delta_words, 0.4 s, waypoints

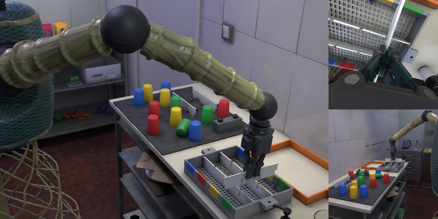R 289 734 1061, -4 100 -3, 46 0 -89, 3. Base. Camera 841, 0 44 90, 100 -1 0

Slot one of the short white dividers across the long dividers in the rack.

R left 2 down 12 tipaway 0 close 3 B500500500
